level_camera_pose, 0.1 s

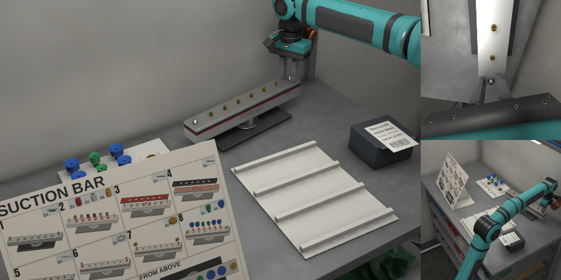R 195 747 1333, 0 100 0, -80 0 60, 24. Base. Camera 849, -3 59 81, 100 4 0
R549687583500600500420500560024 B500500500

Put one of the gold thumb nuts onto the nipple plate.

R549681583
